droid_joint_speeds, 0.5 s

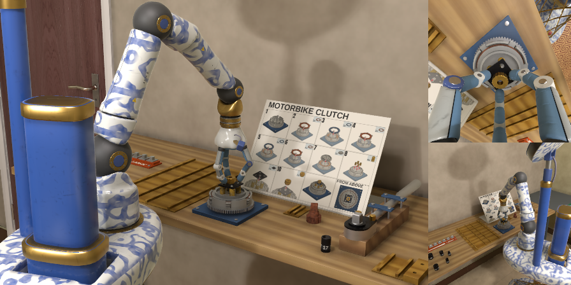R joints 38 17 5 117 -4 45 -123, 387 -234 102, -1 -1 -100, -4 100 -1, 37, tips 0 -26 146, 23 14 147, -23 13 147. Torso joints 537. Base. Camera -1229 -635 693, 92 26 -28, 27 -96 0

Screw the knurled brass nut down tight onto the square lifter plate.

[0.11, 0.00, 0.13, 0.00, -0.04, 0.00, -0.63, 0.92, 0.000, 0.019, -0.002, -0.017, -0.011, -0.002, 0.019, -0.011, -0.004, 0.000, 0.000, 0.000, 0.000]
